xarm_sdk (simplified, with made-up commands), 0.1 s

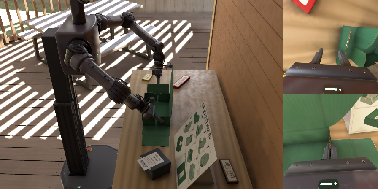R 507 -140 850, 76 -4 -65, -5 -100 0, 2. L 488 257 845, -1 -42 -91, -3 -91 42, 50. Base. Camera 468 -1478 1950, -5 83 -56, 100 4 -2
right.set_servo_cartesian([506.7, -139.6, 850.4, -179.9, -49.8, -2.8])
right.set_gripper_position(16)
left.set_servo_cartesian([487.7, 257.3, 845.4, 155.2, 0.1, -1.8])
left.set_gripper_position(383)
base.move(0.0, 0.0, 0.0)

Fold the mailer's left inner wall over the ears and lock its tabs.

right.set_servo_cartesian([506.3, -138.1, 845.5, -180.0, -50.5, -2.2])
right.set_gripper_position(0)
left.set_servo_cartesian([487.5, 245.5, 848.4, 151.3, 0.0, -1.8])
left.set_gripper_position(389)
base.move(0.0, 0.1, 0.0)
